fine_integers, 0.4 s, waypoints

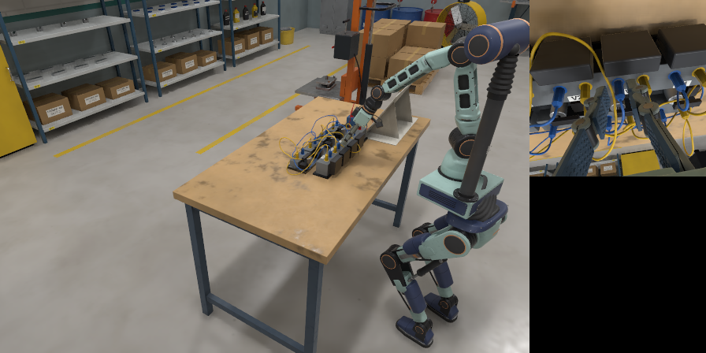R 492 179 124, 41 22 -89, -47 88 0, 26. Base. Camera -559 1472 944, 67 -51 -53, -62 -79 -2
49190,17924,12376,-6419,25898,1602,2600,0,0,0

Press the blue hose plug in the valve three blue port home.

49426,18181,12591,-6257,25569,1662,1799,-6,14,1
